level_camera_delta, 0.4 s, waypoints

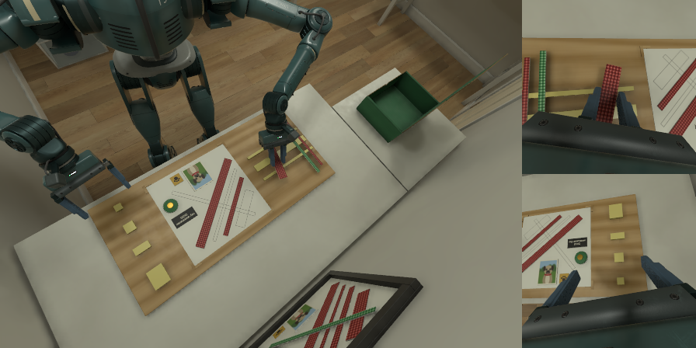R -317 646 153, 42 81 -42, -71 0 -71, 110. L 168 735 330, 20 83 -52, -93 0 -36, 29. Base. Camera 802, 14 93 35, 99 -15 0

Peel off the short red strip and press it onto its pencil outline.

R500500500 L444500420500534501498 B500500500
